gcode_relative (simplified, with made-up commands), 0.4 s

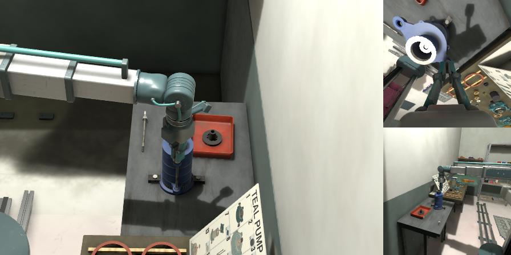R 757 -65 157, 0 0 -100, 71 -70 0, 5. Base. Camera 745 -977 1252, 3 68 -73, 100 0 4

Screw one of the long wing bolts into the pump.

G91 G1 X0.3 Y0.0 Z-0.2 A0.0 B0.0 C-31.3 S0.0
